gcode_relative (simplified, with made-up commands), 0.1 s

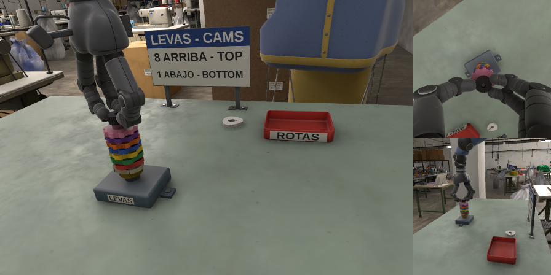R 887 -76 141, -1 0 -100, -26 -97 0, 22, tips 0 -22 158, 15 23 158, -15 22 160. Camera 1140 293 315, -70 -54 -46, -58 81 -8

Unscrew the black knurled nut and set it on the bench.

G91 G1 X-0.4 Y-0.6 Z0.0 A0.0 B-0.4 C10.3 S7.5
